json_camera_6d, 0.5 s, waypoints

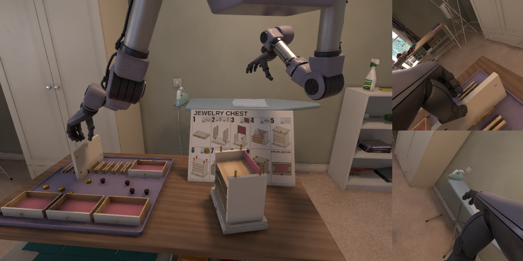R 312 -260 1086, 4 89 45, -39 -40 83, 96, tips 15 -37 107, 29 132 104, 5 133 105, -19 133 102, -45 125 81. L -477 31 953, 2 94 35, 97 7 -24, 24, tips 15 -28 124, 22 -66 125, 5 -66 125, -13 -67 122, -32 -67 110. Base. Camera 1329, -2 -94 -35
{"right": {"position": [0.312, -0.260, 1.086], "rotation": [-0.919, 0.214, -0.330, -0.391, -0.402, 0.828], "gripper": 0.096, "thumb": [0.015, -0.037, 0.107], "index": [0.029, 0.132, 0.104], "middle": [0.005, 0.133, 0.105], "ring": [-0.019, 0.133, 0.102], "little": [-0.045, 0.125, 0.081]}, "left": {"position": [-0.477, 0.031, 0.953], "rotation": [0.252, -0.344, 0.905, 0.968, 0.072, -0.242], "gripper": 0.024, "thumb": [0.015, -0.028, 0.124], "index": [0.022, -0.066, 0.125], "middle": [0.005, -0.066, 0.125], "ring": [-0.013, -0.067, 0.122], "little": [-0.032, -0.067, 0.110]}, "base": [0.000, 0.000, 0.000]}

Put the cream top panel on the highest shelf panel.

{"right": {"position": [0.312, -0.259, 1.086], "rotation": [-0.919, 0.214, -0.330, -0.391, -0.402, 0.828], "gripper": 0.096, "thumb": [0.015, -0.038, 0.106], "index": [0.029, 0.132, 0.104], "middle": [0.005, 0.133, 0.105], "ring": [-0.019, 0.133, 0.102], "little": [-0.046, 0.126, 0.081]}, "left": {"position": [-0.477, 0.068, 0.966], "rotation": [0.252, -0.344, 0.904, 0.968, 0.072, -0.242], "gripper": 0.024, "thumb": [0.015, -0.028, 0.124], "index": [0.022, -0.067, 0.126], "middle": [0.005, -0.067, 0.125], "ring": [-0.013, -0.067, 0.122], "little": [-0.033, -0.067, 0.109]}, "base": [0.000, 0.000, 0.000]}
